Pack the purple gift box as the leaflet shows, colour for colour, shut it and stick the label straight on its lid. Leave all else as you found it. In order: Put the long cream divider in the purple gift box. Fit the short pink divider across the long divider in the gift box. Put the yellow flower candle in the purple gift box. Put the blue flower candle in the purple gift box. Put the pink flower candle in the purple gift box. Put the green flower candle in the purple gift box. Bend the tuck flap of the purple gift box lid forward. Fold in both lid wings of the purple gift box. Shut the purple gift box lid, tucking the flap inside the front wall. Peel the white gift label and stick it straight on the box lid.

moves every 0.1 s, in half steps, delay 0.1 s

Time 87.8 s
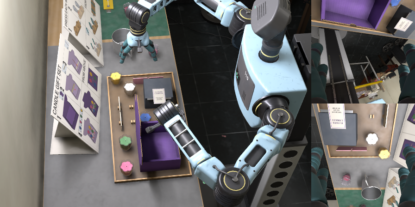C552 R492852580500600500401500488112t519434631i519566631m481566631r481434631e543807636 L529853507518578560441459570112t519566631i519434631m481434631r481566631e568816414

L490364574603386375500e566524462
L449366537601378353500e570524465
L405384494600374338500e566516471
L359406450598374339500e555506477
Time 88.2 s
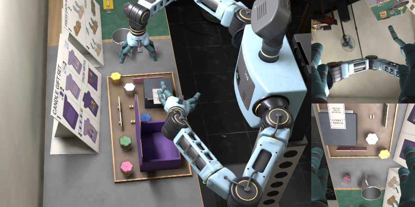C552 R492852580500600500401500488112t519434631i519566631m481566631r481434631e543808636 L527830520500523597400499500112t519566631i519434631m481434631r481566631e578819408

L324432411591372352500e534496487
L312464379579372367500e515488495
L327496356566374377500e504484498
L364532344552378380500e496478500
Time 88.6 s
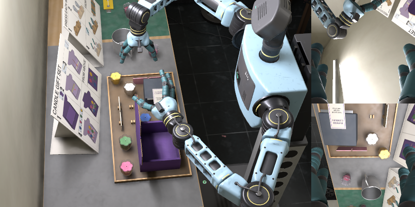C552 R492852580500600500401500488112t519434631i519566631m481566631r481434631e543807636 L497819506440501580451579463112t519566631i519434631m481434631r481566631e583817406

L414562346538388380500
L471584358530398380500
L526594377521410380500
L573592401512422380500
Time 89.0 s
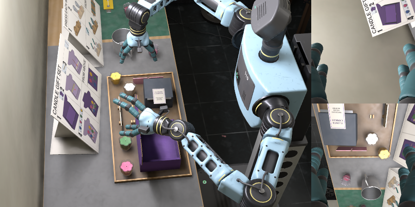C552 R492852580500600500401500488112t519434631i519566631m481566631r481434631e543807636 L482829481415539536533592478112t519566631i519434631m481434631r481566631e582813406

L611580422504436384500
L634560442499448391500e491470504
L646538456495460400500e492466506
L646516465490470409500
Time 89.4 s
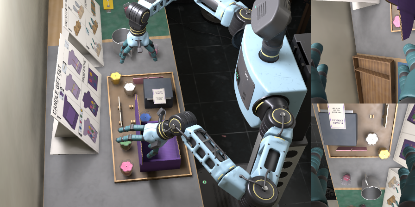C552 R492852580500600500401500488112t519434631i519566631m481566631r481434631e543807636 L499843468446583513584554502112t519566631i519434631m481434631r481566631e582808407

L636500472489480420500
L618488477488488432500
L596484481490492445500
L572484487491496460500
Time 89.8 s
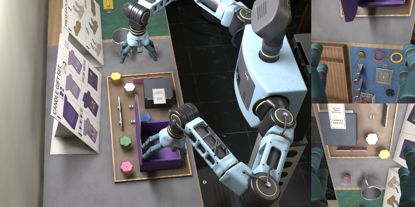C552 R492852580500600500401500488112t519434631i519566631m481566631r481434631e543808636 L521844463485599503598515511112t519566631i519434631m481434631r481566631e582805407

L547488492494498474500
L527492496
hold
hold
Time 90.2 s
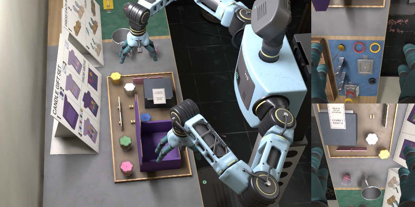C552 R492852580500600500401500488112t519434631i519566631m481566631r481434631e543808636 L529842461499600500599501512112t519566631i519434631m481434631r481566631e581805407

hold
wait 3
L504498500
hold
hold
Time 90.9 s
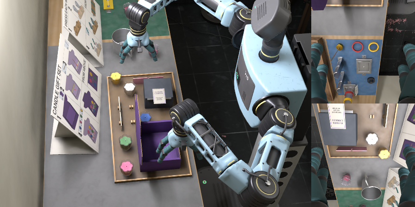C552 R492852580500600500401500488112t519434631i519566631m481566631r481434631e543808636 L529842461500600500599500512112t519566631i519434631m481434631r481566631e581805407

hold
R496508493t500506500i500494500m500494500r500506500
R491520482t500512500i500488500m500488500r500512500
R481542462t500512500i500488500m500488500
R472562445t500511500i500489500m500489500r500511500
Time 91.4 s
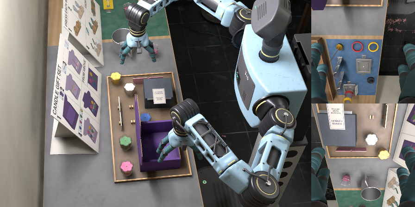C552 R491854578500600500401500488100t519442631i519559632m481559632r481441632e541808634 L530842461500600500599500512112t519566631i519434631m481434631r481566631e581805407

R467570438t500511500i500489500m500489500r500511500
R467570438t500511500i500489500m500489500r500511500
R467572438t500511500i500489500m500489500r500511500
R465576435t500511500i500489500m500489500r500511500e460522437
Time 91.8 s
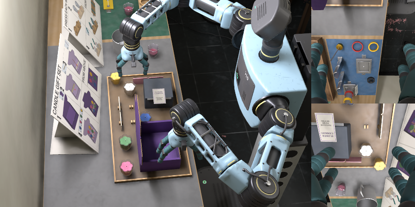C552 R485865568501600501401501488075t519455631i519546632m481546632r481454631e534812626 L529842461500600500599500512112t519566631i519434631m481434631r481566631e581805407

R462586428t500511500i500489500m500489500r500511500
R457592419t500511500i500489500m500489500r500511500
R462592414t500512500i500488500m500488500r500512500
R469584415t500512500i500488500m500488500r500512500
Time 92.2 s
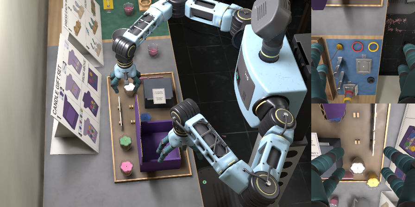C552 R478879556501600500401501488050t519468631i519534632m481534632r481466632e527817612 L530842461500600500599500512112t519566631i519434631m481434631r481566631e581805407

R483566430t500512500i500488500m500488500r500512500
R495546449t500506499i500489499m500489499r500511499 L504498503
R500524473t500504499i500494499m500494499r500506499
R501510488t500503499
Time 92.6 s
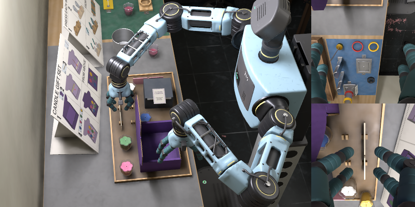C552 R475890545501600501401501488025t519480631i519521631m481521631r481478631e525822602 L530842461500600500599500512112t519566631i519434631m481434631r481566631e581805407

Rt500506499i500493498m500493498r500507498
Rt500501500i500497499m500497499r500503499
Rt500505498i500490497m500490497r500510497
Rt500497501i500501501m500501501r500499501
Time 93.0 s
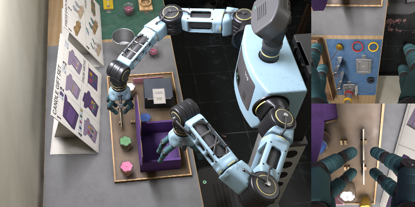C552 R475891544500600500401500488016t519484630i519517630m481517630r481483630e525822602 L530842461500600500599500512112t519566631i519434631m481434631r481566631e581805407

hold
hold
R502498504
hold
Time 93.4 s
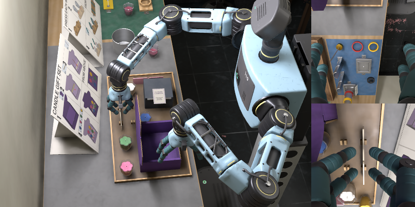C552 R475891544500600500401500488019t519482631i519517631m481517631r481483631e525822602 L530842461500600500599500512112t519566631i519434631m481434631r481566631e581805407

hold
R504498503
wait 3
R501506511
R501516520
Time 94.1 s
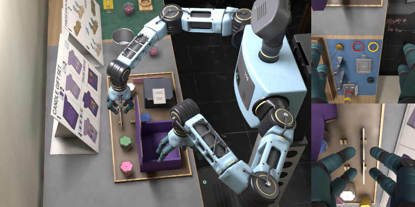C552 R475890545500600500401500488020t519482631i519517631m481517631r481482631e525822602 L530842461500600500599500512112t519566631i519434631m481434631r481566631e581805407

R498530537
R496542547
R496550547
R498556537
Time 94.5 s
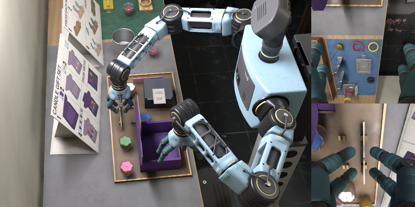C552 R474896550500600500401500488020t519482631i519518631m481518631r481482631e526825606 L530842461500600500599500512112t519566631i519434631m481434631r481566631e581805407

R500554522e504518500
R501550511
R502540504
R503530501
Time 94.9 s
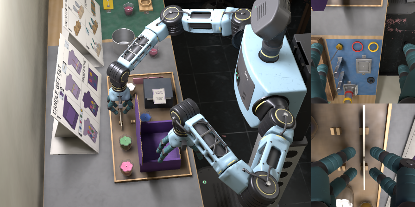C552 R474904554500600500401500488020t519482631i519518631m481518631r481482631e527828605 L530842461500600500599500512112t519566631i519434631m481434631r481566631e581805407

R503520501
hold
hold
Rt500505500i500495500m500495500r500505500
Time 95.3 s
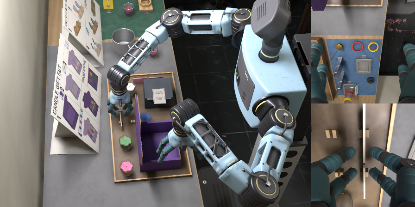C552 R474908554500600500401500488020t519482631i519518631m481518631r481482631e527829605 L530842461500600500599500512112t519566631i519434631m481434631r481566631e581805407

hold
Rt500505500
Rt500505500i500495500m500495500r500505500
Rt500505500i500495500m500495500r500505500
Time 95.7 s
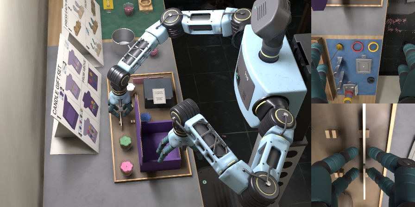C552 R474908554500600500401500488010t519487631i519513631m481513631r481487631e527829605 L530842461500600500599500512112t519566631i519434631m481434631r481566631e581805407

Rt500505500
Rt500505500i500495500m500495500r500505500
Rt500505500i500495500m500495500r500505500
Rt500501500i500499500m500499500r500505500
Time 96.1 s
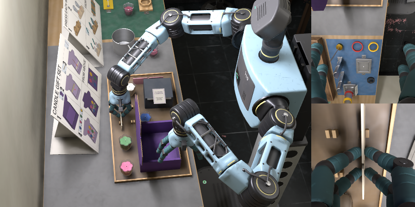C552 R474908554500600500401500488001t519492632i519509631m481509631r481491631e527829605 L530842461500600500599500512112t519566631i519434631m481434631r481566631e581805407

Rt500503498i500496498m500496498r500503498
Rt500506496i500491495m500491495r500508495
Rt500509495i500486493m500486493r500512493
hold
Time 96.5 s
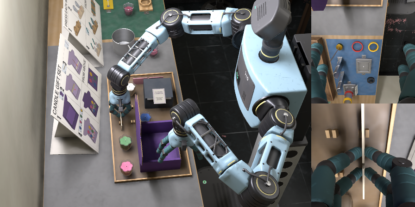C552 R474908554500600500401500488000t519493631i519508631m481508631r481493631e527829605 L530842461500600500599500512112t519566631i519434631m481434631r481566631e581805407

Rr500511495
Rt500508497
hold
hold
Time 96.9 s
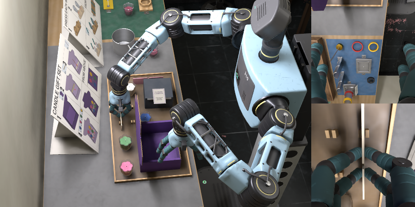C552 R474908554500600500401500488000t519493631i519508631m481508631r481493630e527829605 L530842461500600500599500512112t519566631i519434631m481434631r481566631e581805407

R503486501
R504468503
R504436503
R503408505
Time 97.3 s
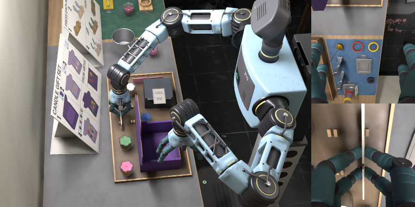C552 R474904554500600500401500488000t519493631i519508631m481507631r481493630e527828606 L530842461500600500599500512112t519566631i519434631m481434631r481566631e581805407

R505384511
R506370517e501440529
R509362522
R510360524
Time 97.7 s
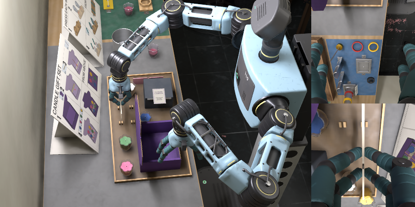C552 R475884556499600500401499488000t519493631i519508631m481507631r481493630e527819612 L530842461500600500599500512112t519566631i519434631m481434631r481566631e581805407

R514358524499500498500
R520360521
R532370511
R547386496e508454512
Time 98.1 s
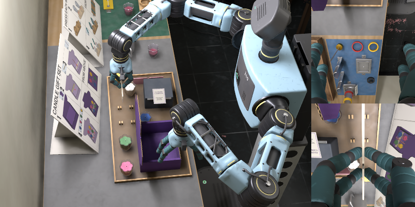C552 R477862559500600499401499488000t519493631i519508631m481507631r481493630e529810616 L530842461500600500599500512112t519566631i519434631m481434631r481566631e581805407

R557410485e510458511
R565434474
R581460462
R598482446
